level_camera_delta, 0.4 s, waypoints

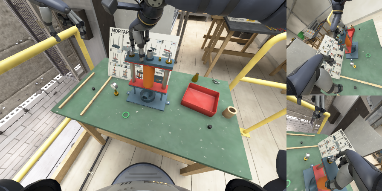R -23 219 400, 0 100 0, -38 0 93, 51, tips 15 3 124, 17 94 125, 6 43 74, -10 40 66, -21 39 60. L -279 171 435, 0 100 0, -94 0 -34, 70, tips 15 -4 125, 24 -89 125, 7 -89 125, -10 -40 66, -21 -39 59. Base. Camera 1263, 0 77 64, 100 0 0

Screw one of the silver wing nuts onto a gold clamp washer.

R503500468500500500499t500501500i497497501m500500500r500500500l500500500 L500500500500500500501t500500500i500499500m500499500r500500500l500499499 B500500500
